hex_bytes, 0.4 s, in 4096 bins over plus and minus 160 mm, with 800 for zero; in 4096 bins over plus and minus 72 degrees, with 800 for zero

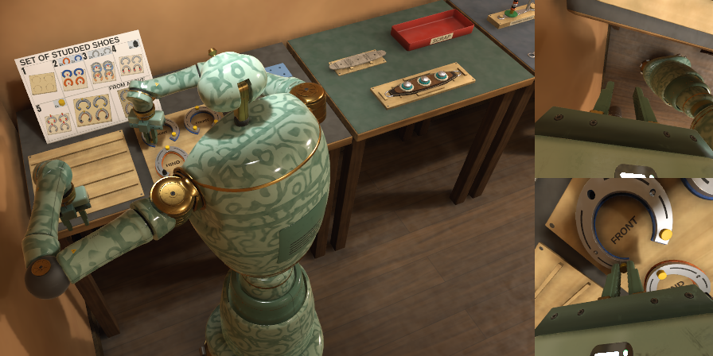R -414 1269 1240, -1 100 0, 99 1 -12, 13. L -545 1178 825, 0 100 0, 92 0 38, 35. Base. Camera 1303, -1 77 64, 100 1 0

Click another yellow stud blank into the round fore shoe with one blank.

8017FF7C7800800800C40800800800800800800AF2800800800
